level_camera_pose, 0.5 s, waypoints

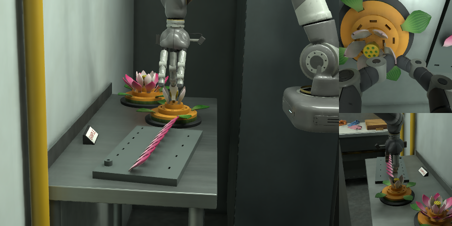R 24 369 1903, 0 100 -6, -10 -6 -99, 0, tips 0 -13 176, 30 108 169, 0 10 178, -30 109 169. Base. Camera 527, 1 25 97, 100 -2 0
R506592726500600494490494401000t500500500i500500500m500500500r500500500 B500500500

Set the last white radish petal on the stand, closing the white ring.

R506594726499600494490494401000t500504498i500501500m500493497
